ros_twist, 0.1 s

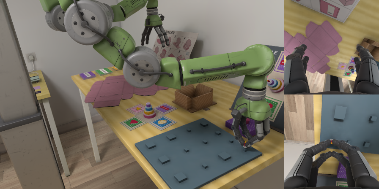R 481 -410 42, 0 1 -100, -13 99 0, 0, tips 18 -8 147, 18 8 147, -18 5 146, -18 -5 145. L 575 271 249, 0 0 -100, 31 -95 0, 126, tips 18 74 147, 18 -74 147, -18 -74 147, -18 74 147. Base. Camera -49 -779 476, 40 83 -39, 87 -48 -10

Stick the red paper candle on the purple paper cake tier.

right_twist: {linear: {x: -0.015, y: 0.060, z: 0.164}, angular: {x: 0.00, y: 0.00, z: 0.00}}
right_gripper: {position: 0.000}
right_thumb: {thumb_x: 0.000, thumb_y: 0.000, thumb_z: 0.000}
right_index: {index_x: 0.000, index_y: 0.000, index_z: 0.000}
right_middle: {middle_x: 0.000, middle_y: 0.000, middle_z: 0.000}
right_ring: {ring_x: 0.000, ring_y: 0.000, ring_z: 0.000}
left_twist: {linear: {x: 0.000, y: 0.000, z: 0.000}, angular: {x: 0.00, y: 0.00, z: 0.00}}
left_gripper: {position: 0.126}
left_thumb: {thumb_x: 0.000, thumb_y: 0.000, thumb_z: 0.000}
left_index: {index_x: 0.000, index_y: 0.000, index_z: 0.000}
left_middle: {middle_x: 0.000, middle_y: 0.000, middle_z: 0.000}
left_ring: {ring_x: 0.000, ring_y: 0.000, ring_z: 0.000}
cmd_vel: {linear: {x: 0.000, y: 0.000}, angular: {z: 0.00}}
